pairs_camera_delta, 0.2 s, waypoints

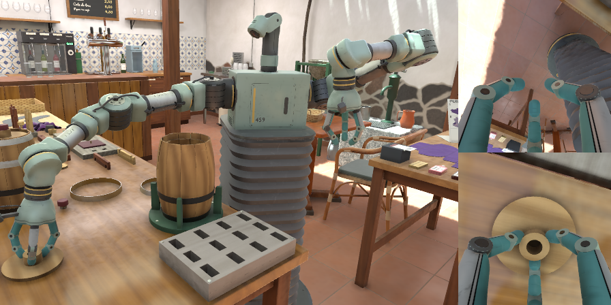R -493 256 863, -16 98 14, -44 -19 88, 36, tips 0 -26 146, 23 13 147, -22 13 146. L 339 -40 1015, 11 94 32, -98 15 -12, 33, tips 0 25 147, 21 -12 147, -21 -12 147. Base. Camera 545, 3 -95 -30

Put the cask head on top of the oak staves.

R: position x=+0 y=+0 z=+0 rotation rx=-0.1 ry=+0.0 rz=+0.0 grip=-16 thumb thumb_x=+0 thumb_y=+19 thumb_z=-9 index index_x=-25 index_y=-14 index_z=-14 middle middle_x=+23 middle_y=-13 middle_z=-13 | L: position x=+0 y=+0 z=+0 grip=+1 thumb thumb_x=+0 thumb_y=+0 thumb_z=+0 index index_x=+0 index_y=+0 index_z=+0 middle middle_x=+0 middle_y=+0 middle_z=+0 | base forward=+0 left=+0 turn_left=+0.0
